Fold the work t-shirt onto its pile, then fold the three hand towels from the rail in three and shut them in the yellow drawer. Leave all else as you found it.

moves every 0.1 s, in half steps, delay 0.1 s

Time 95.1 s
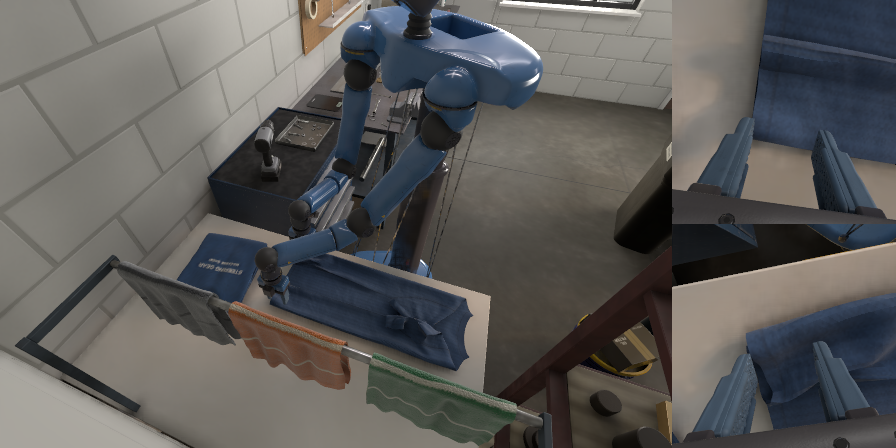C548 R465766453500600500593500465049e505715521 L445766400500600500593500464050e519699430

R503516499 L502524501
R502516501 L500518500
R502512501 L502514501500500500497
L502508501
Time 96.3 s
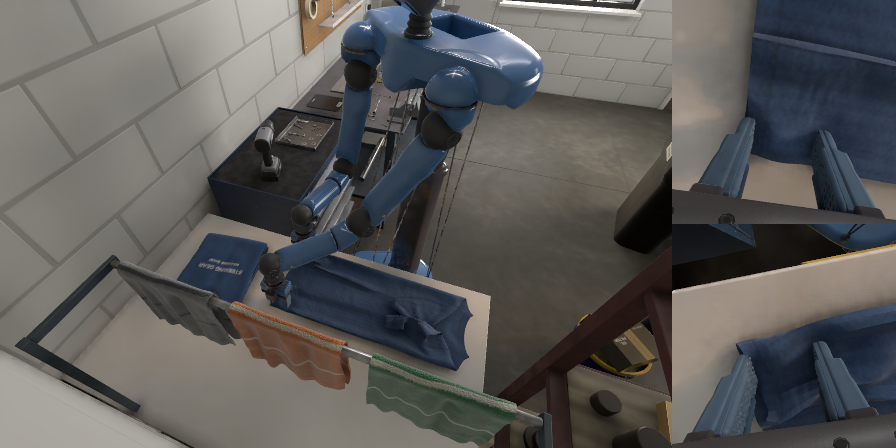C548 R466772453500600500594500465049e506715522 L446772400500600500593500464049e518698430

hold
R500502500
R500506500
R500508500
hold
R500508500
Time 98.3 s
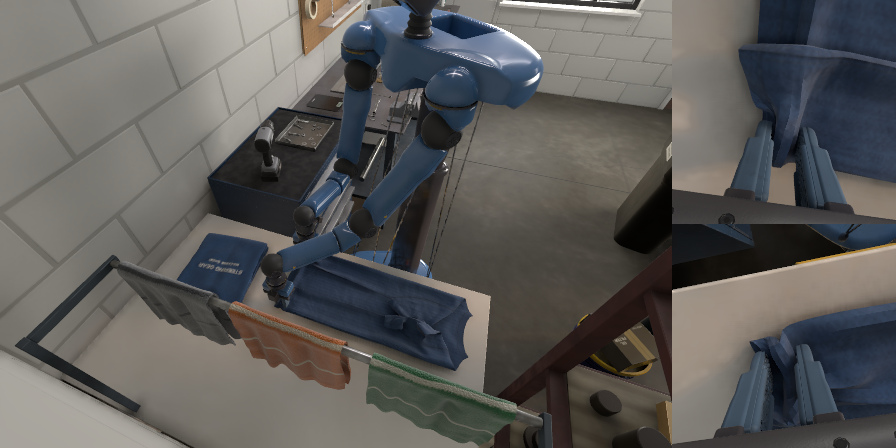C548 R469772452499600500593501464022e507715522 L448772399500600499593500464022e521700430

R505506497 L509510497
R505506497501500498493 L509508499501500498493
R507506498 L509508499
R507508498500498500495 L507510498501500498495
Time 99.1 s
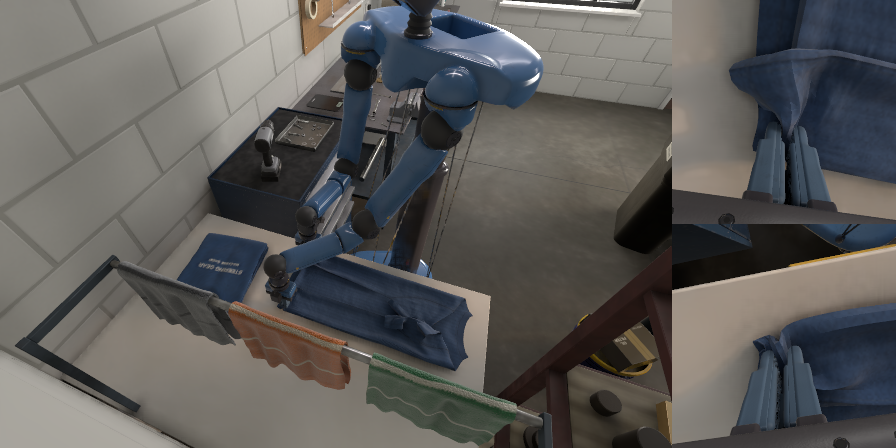C548 R471772451500600500594500465008e507715522 L450772398499600500594501465008e523702430

L506510500
hold
L504510499
hold
L504508499
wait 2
R503504499 L504506499
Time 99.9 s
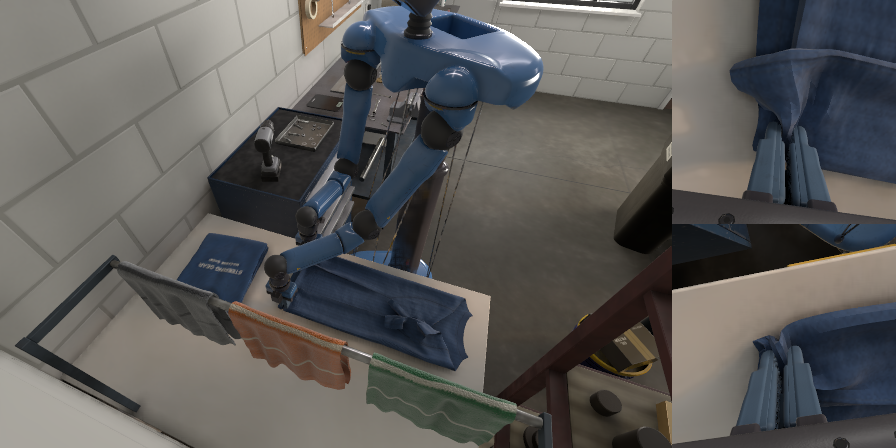C548 R471772451500600500594500465008e507715522 L451772398499600500594501465008e523702430

R503492499e502486501 L504496499e502488501
R501476498e502470501 L504478499e500470500
R501460498e500460500 L502460501e500460500
R500448500e500458500 L501448503e502460501
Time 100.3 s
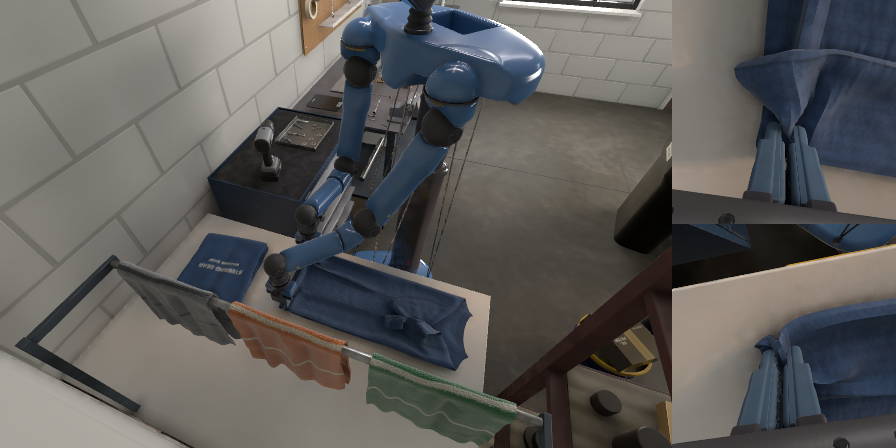C548 R471767451500600500594500465008e507710522 L451768397500600500594500465008e523697430

R501450503e500458500 L499452502e502460501
R500456500e500460500 L500456500e500460500
R500462500e500460500 L500460500e500460500
R500462500e500460500 L500462500e500460500
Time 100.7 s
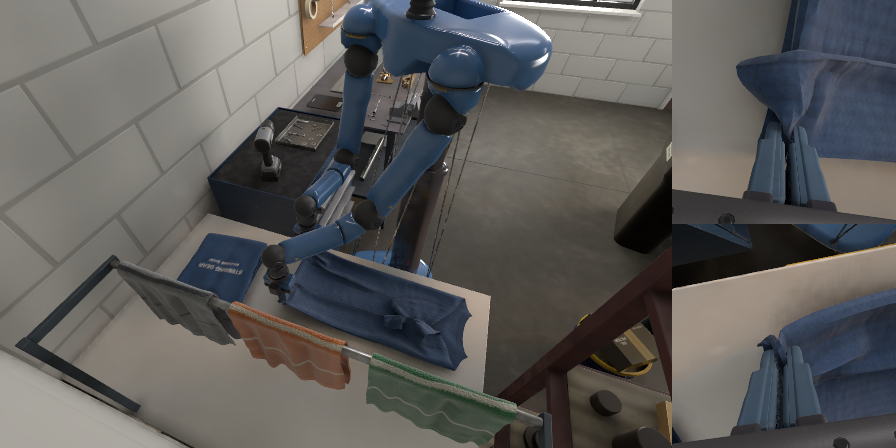C548 R471756451500600500594500465008e507701522 L451757398500600500594500465008e523688430

R500462500e502460501 L500462500e500460500
R500462500e500460500 L500460500e500460500
R500468500e500460500 L500466500e498458499
R500480500e500468500 L500480500e498466499
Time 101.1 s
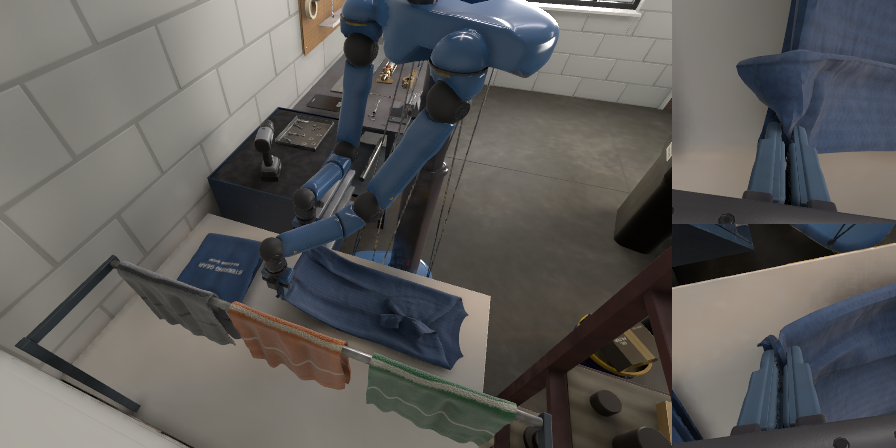C548 R471748451500600500594500465008e507692522 L451749398500600500594500465008e523679430

hold
hold
R500500500 L500500500
hold
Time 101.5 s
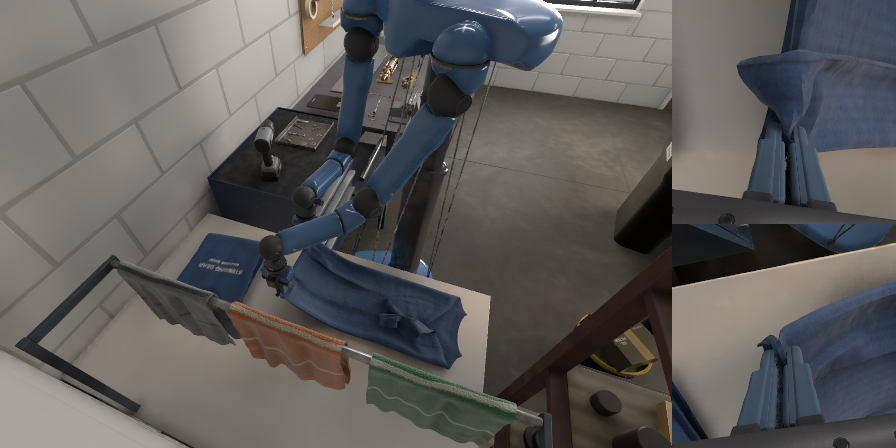C548 R471748451500600500594500465008e507690522 L451748398500600500594500465008e523677430

hold
R495492503501500503500 L495492503501500503500
R489484503503500505500 L489482503501500504500
R482476503502500507500 L480474502502500507500
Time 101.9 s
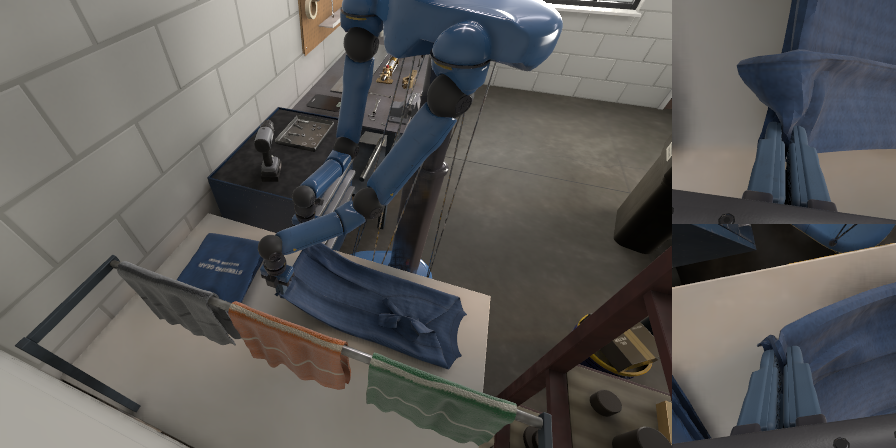C548 R470746451499600501594502465008e507690522 L450747398498600501594502465008e523677430

R475470505503500509500 L475470505504500508500
R471466505503500509500 L473466506503500509500
R468462507505500510500 L468462507503500511500
R470462507505500512500 L469460505505500512500
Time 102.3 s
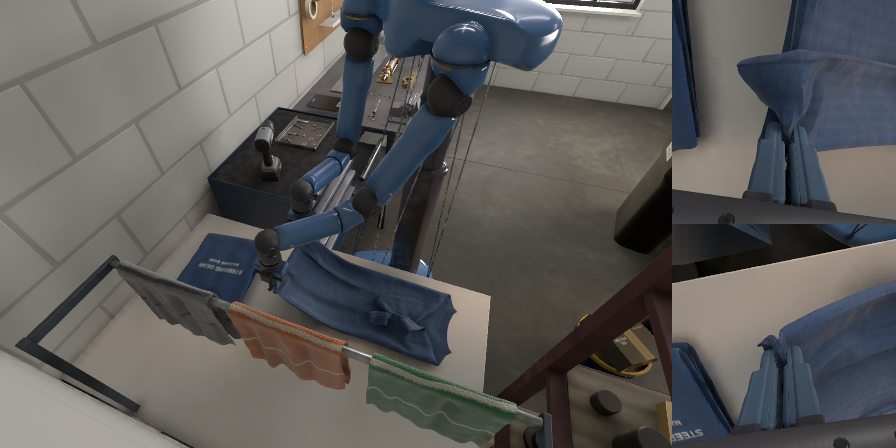C548 R464739452491600504593509465008e506690520 L444740399491600503593509465008e522676430

R471462505505500512500 L469460505505500510500
R469462505505500512500 L469460505505500510500
R469460505503500511500 L468460507505500512500
R471464505503500509500 L471464505503500511500
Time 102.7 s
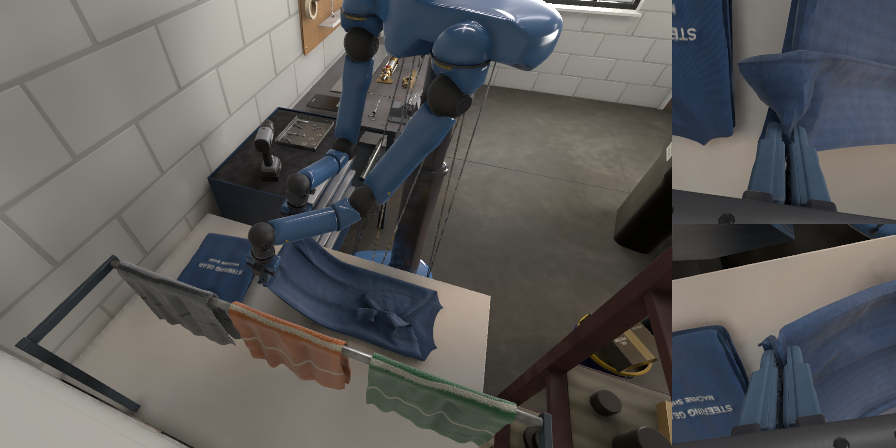C548 R458732453484598506592517465008e505689519 L438732400484599506592517465008e520675429

R475468505504500508500 L475466505503500509500
R480474504504500508500 L480472504502500507500
R486482504502500507500 L485480501503500505500
R493490502 L493490502
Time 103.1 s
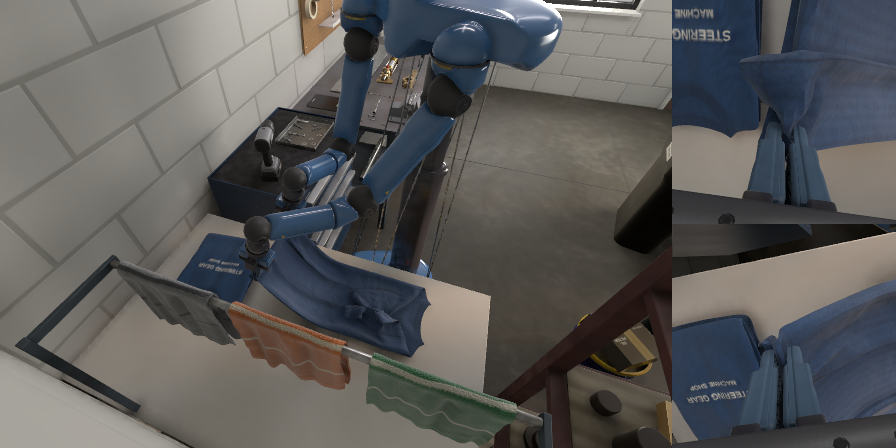C548 R453725454478597508591524466008e503688517 L433725401478597508591523466007e519673428

hold
L500498500499500502500
hold
L502500501
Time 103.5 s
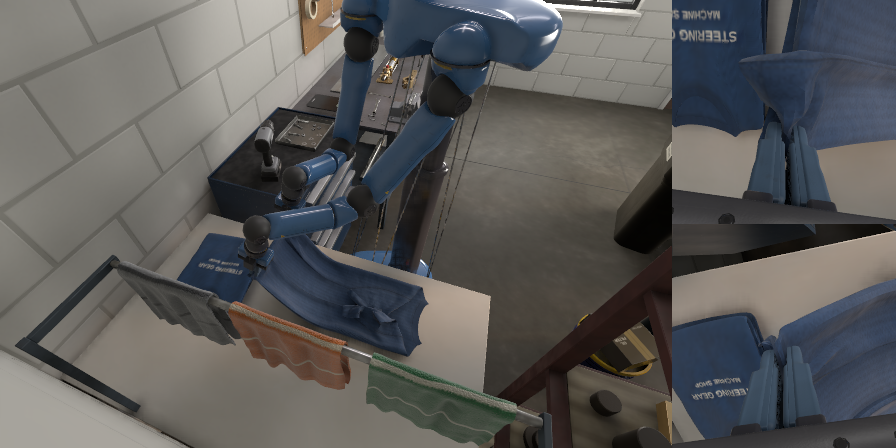C548 R452724454477597508591524466008e503688517 L432725401477597509591525466007e518673428

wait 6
E506501
E527507
E557516
E586524
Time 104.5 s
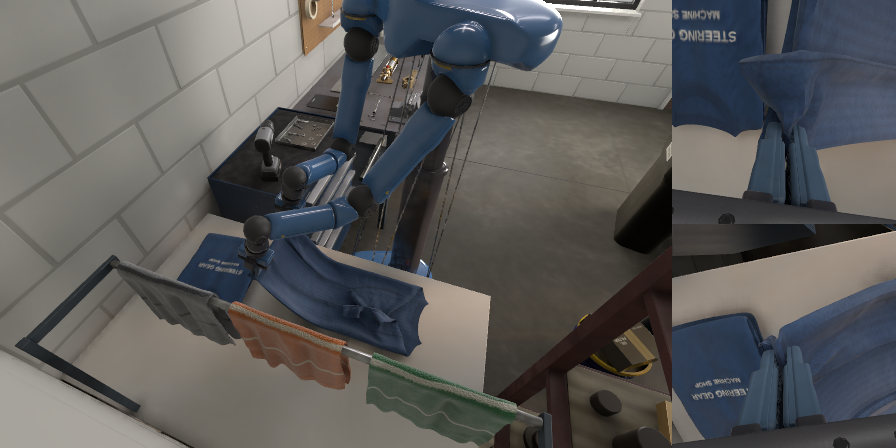C548 R452725454477597508591524466008e503688517 L432725401477597509591525466007e519673428

E600527
E594525
E568518
hold
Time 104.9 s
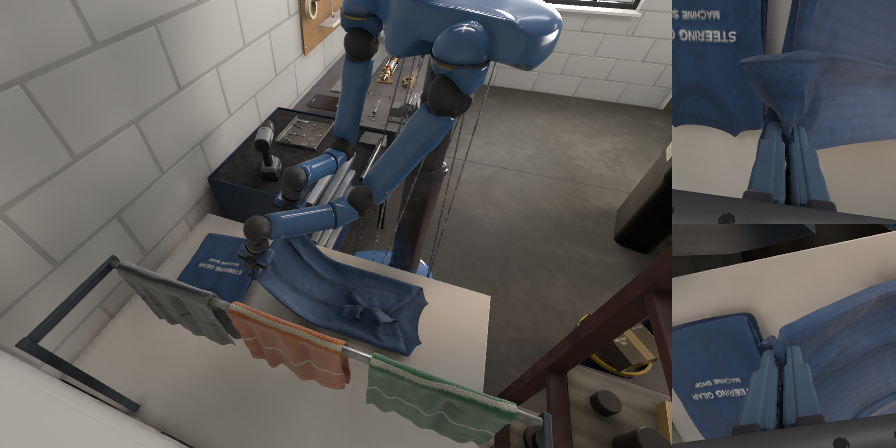C548 R452725454477597508591524466008e503688517 L432725401477597509591525466007e519673428

hold
hold
hold
hold
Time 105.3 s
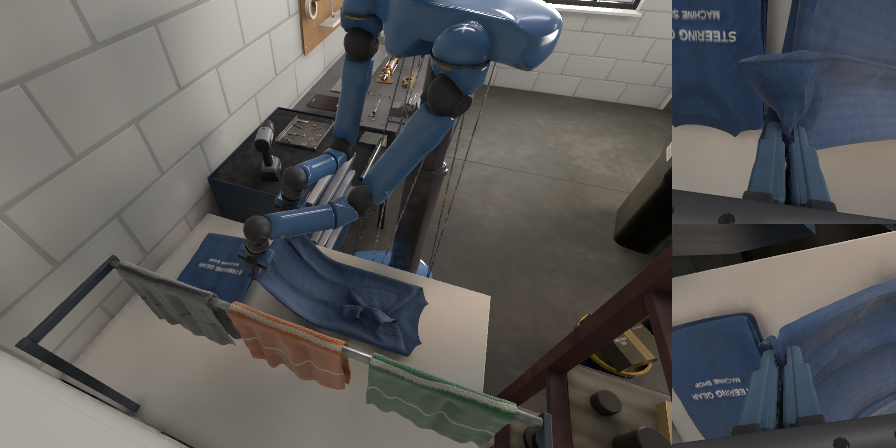C548 R452725454477597508591524466008e503688517 L432725401477597509591525466007e519673428

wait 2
B499502500
B494505500
B488511500
B481516500
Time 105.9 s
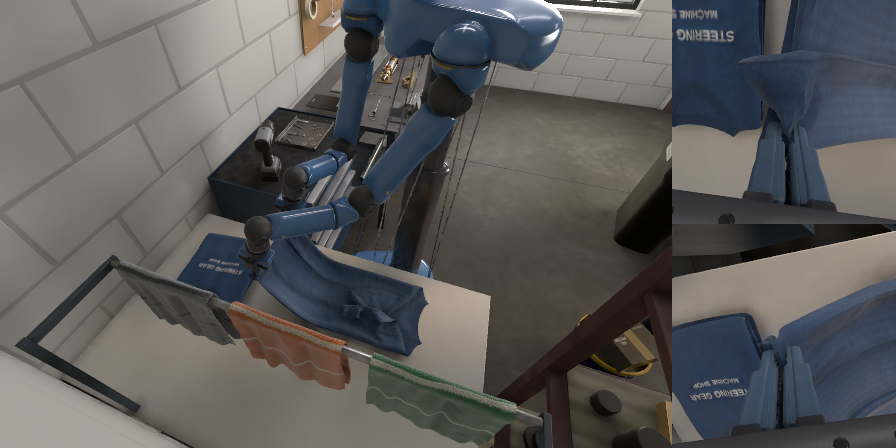C548 R453725454477597508591524466008e505688516 L433725401477597509591524466007e520673428

B476521500
R510496499501500502500 B471525500
B468529499
B465532499
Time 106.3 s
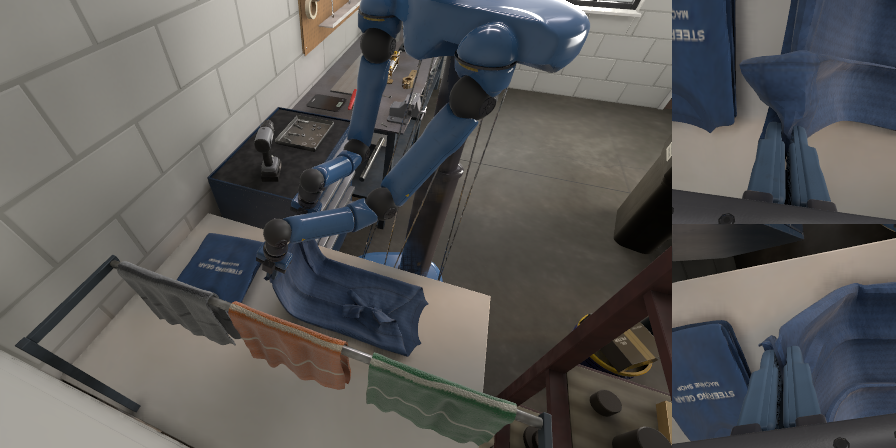C548 R471725450477597509591524466008e523688512 L451725397477597509591524466007e538673424

B463534499
B462534500
B461534500
B462534499
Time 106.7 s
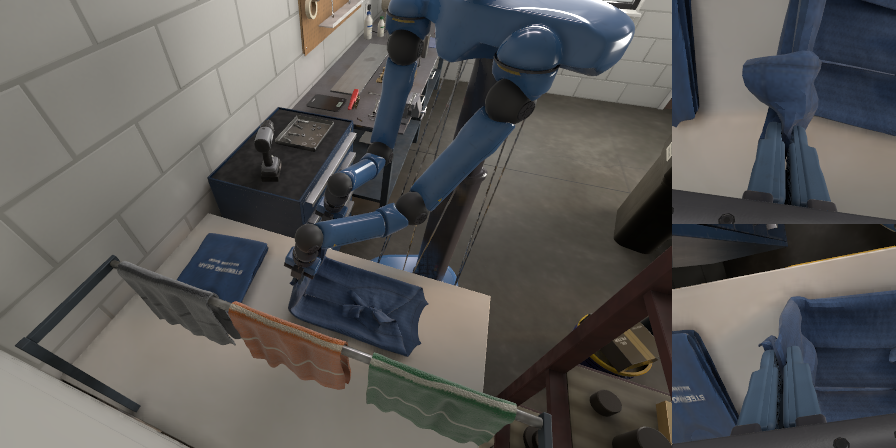C548 R490725446477597509591525466008e539688509 L470725392477597509591524466007e554673420

R501498502 B463533499
B466530500
B469527500
B474523499
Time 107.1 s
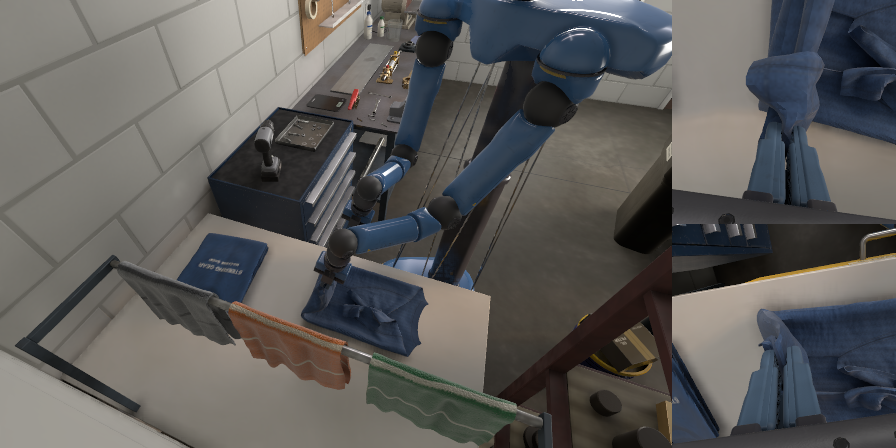C548 R512724441477597509591525466008e561688504 L492724388477597509590525465007e575673416

B479519499
B485514500
B490509500
hold
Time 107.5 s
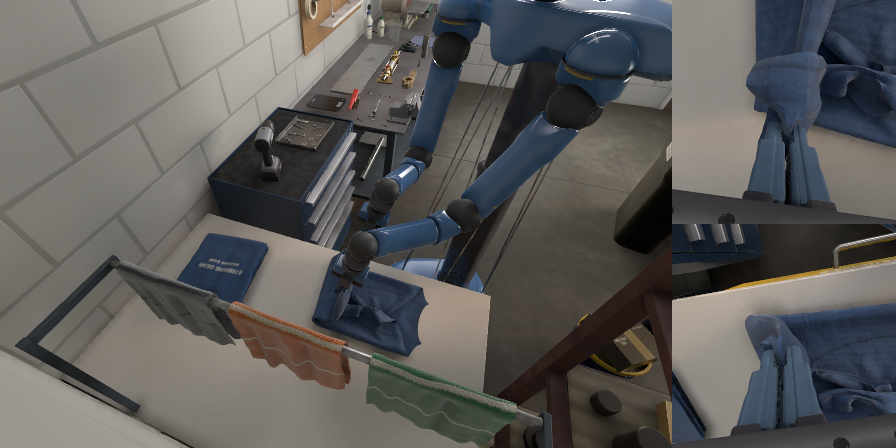C548 R523724439477597509590525465008e573688501 L503724386477597509590525465007e588673413

hold
hold
hold
hold
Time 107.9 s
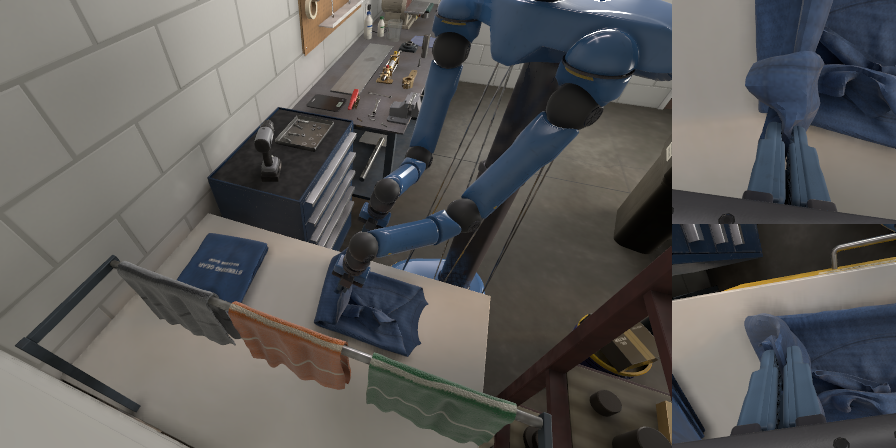C548 R523725439477597509591524465008e574688501 L502725386477597509590524465007e589673413

hold
hold
R509504495 L509502495
R512510489 L512508489500498503500
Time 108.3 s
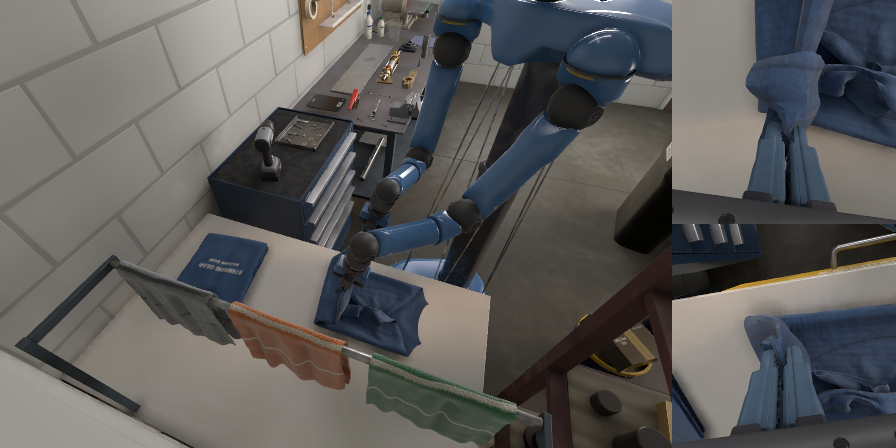C548 R523725438477597509590525465008e574688501 L503725385477597509590525465007e589673412

R518514484501498502500 L518514484502498506500
R524516482 L525514480502500506500
R530518479500500503500 L531518478502500506500
R534522475501500504500 L531520475502500509500
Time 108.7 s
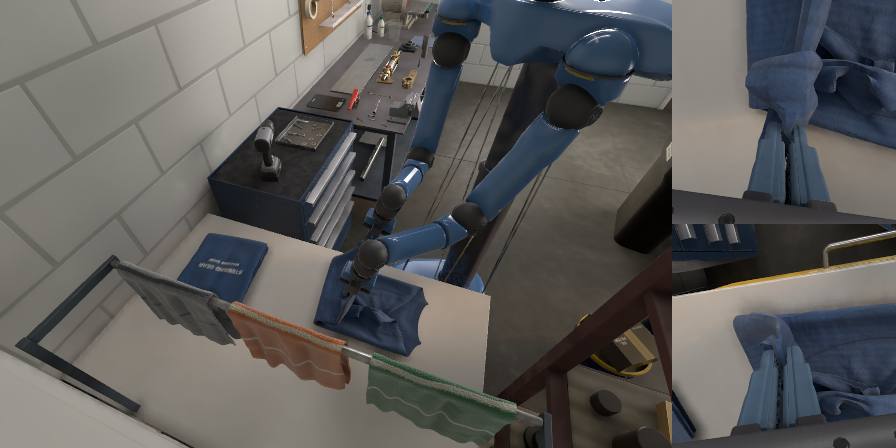C548 R528728435476597509591526466008e576688500 L508728382474596510590528466007e594676412

R534524475 L536522474502500509500
R533524477500500503500 L534522475504500507500
R531526475500500503500 L533524477504500507500
R531526475500500503500 L531524478502500509500
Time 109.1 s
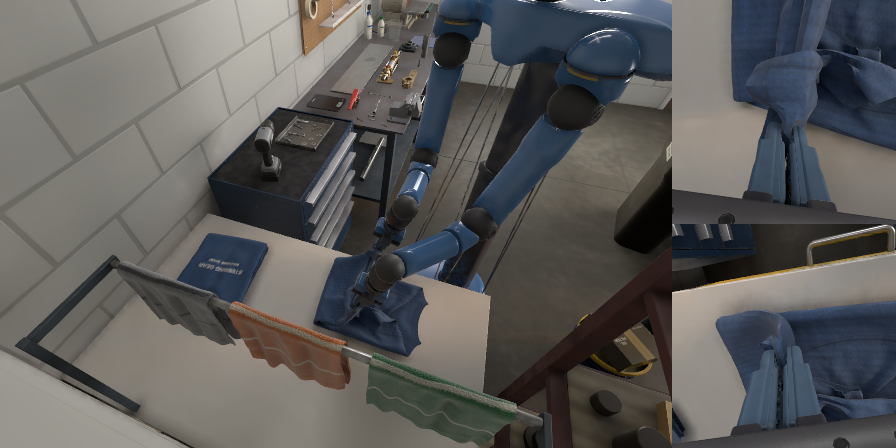C548 R535734429473596510590528466008e579688498 L515733376468594512588534467007e601680411

R531526478501500504500 L531526478502500509500
R533528480 L533526480504500507500
R533530479501500502500 L533526479504500507500
R531530481501500502500 L533528479502500509500
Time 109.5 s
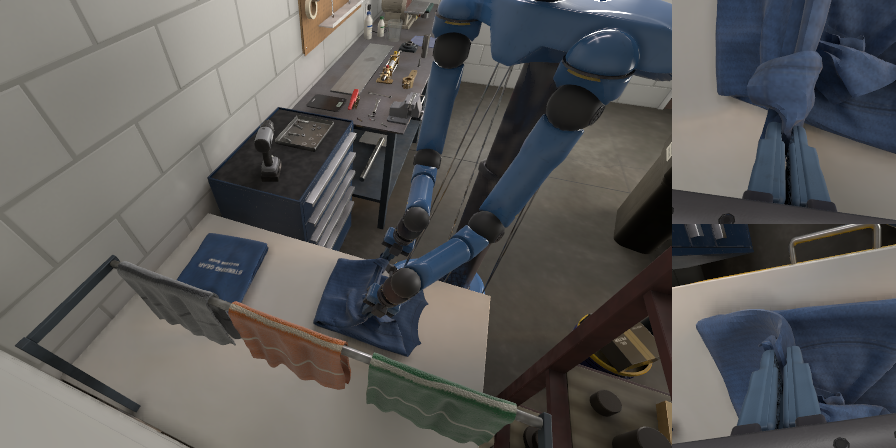C548 R543741424471595511589531467008e581687494 L523739371462591515585541468007e609684410

R531530481501500504500 L530528479502500509500
R531530481 L531530481504500507500
R530532482500500503500 L531530481502500509500
R530532482500500503500 L530530482502500509500
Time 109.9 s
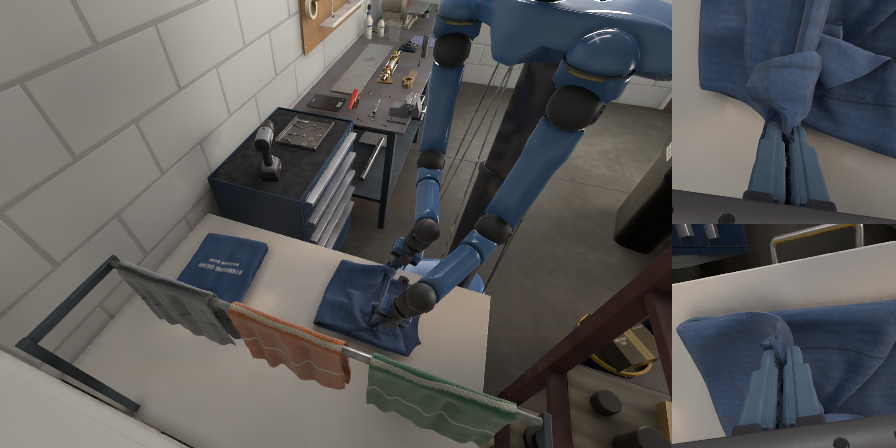C548 R549747420469594512588533467008e583686492 L529745367457589517583546469007e613686410

R531532484501500504500 L530532482504500507500
R529534485 L528532483502498506500
R527532485501500502500 L526530488501498507500
R522528486500500503500 L522526489501500507500
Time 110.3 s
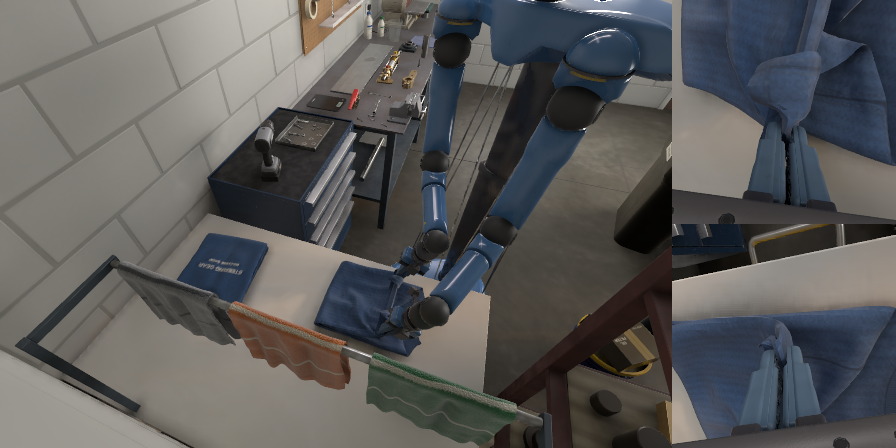C548 R555755416466593513587536467008e585683487 L535752363452586518580551470007e617687409

R519524491500500503500 L518522490502500506500
R513516494 L513516494
R506508498 L507508496
R503502500
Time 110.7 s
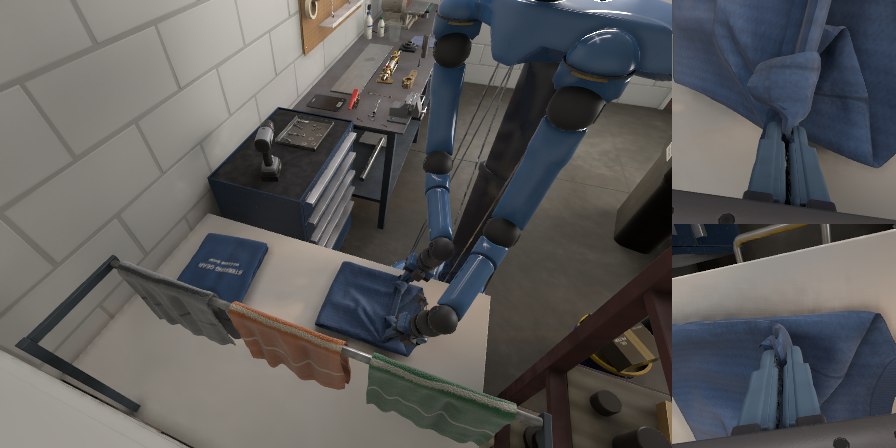C548 R559759414465593513587537467008e587681483 L539757361449584519579554471007e619687409

L500498500
hold
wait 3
R500500500501500502500
hold
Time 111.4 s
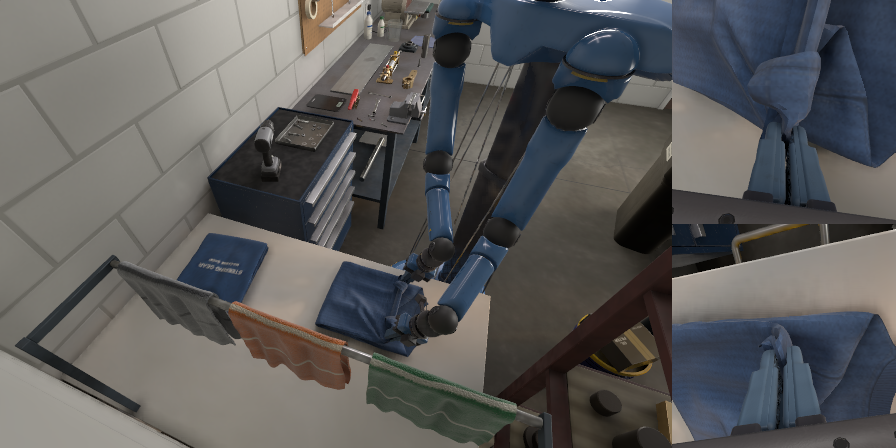C548 R559760414465593513587537467008e587681483 L539757361449584519579554471007e619687409

R500498500
hold
hold
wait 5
R506510498499500496500 L506510498501500502500
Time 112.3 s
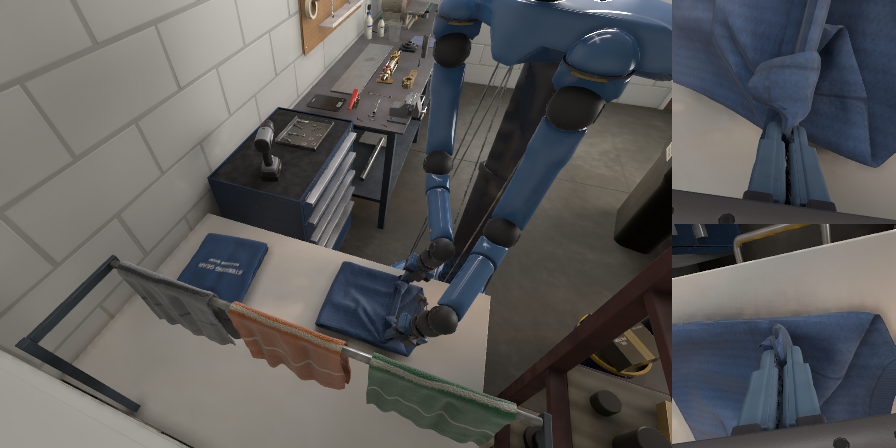C548 R559759414465593513587538467008e587681483 L539757361449584519579554471007e619687409

R512520495499500493500 L510522496
R512524495498500491500 L513528497
R513522497496500493512 L514526495500502500513
R509514498
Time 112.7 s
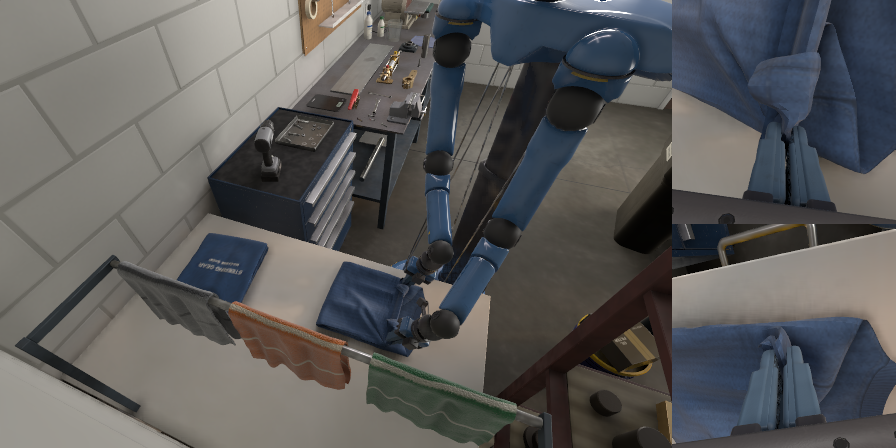C548 R561764414470594512588533467008e586680481 L541762361449584520578555471007e619687408

R503504500499500498500 L502502499
L500500500
hold
hold
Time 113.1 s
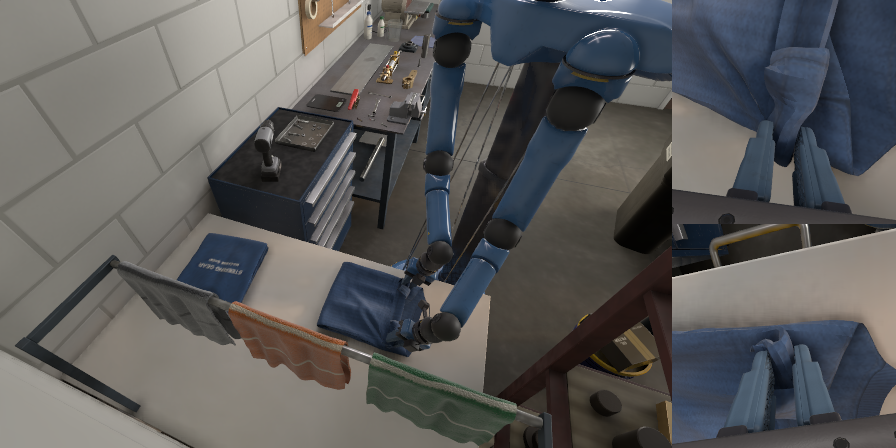C548 R562765414471595511589532466020e586680481 L542763360449584520578555470020e619686407

hold
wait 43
R502500499499500498504 L503498500500500500504
R510500496499498496500 L509498498499500498500
R519500494498498491506 L517500493499500496506
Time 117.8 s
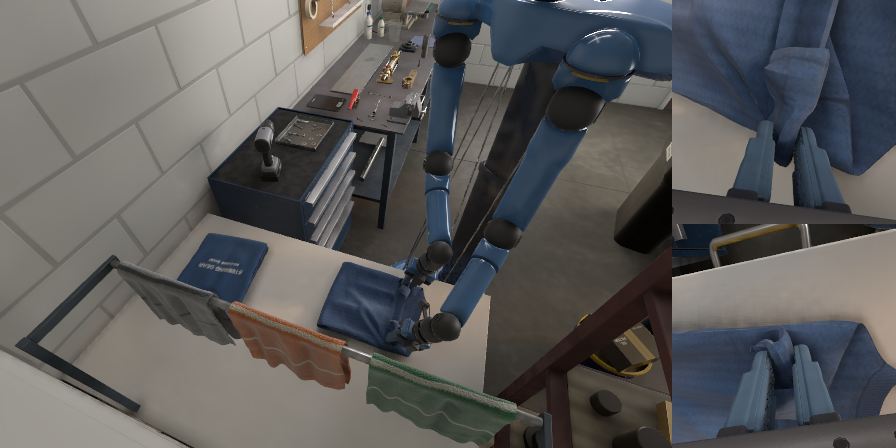C548 R562765413471595511589531466020e586680481 L542763360449584520578555470020e619687407

R526498490495500486500 L526498490498500494500
R530496489494500484500 L530496489496500493508
R532490488494500484500 L533492489496498490500
R530486489493500483508 L530486489497498487506
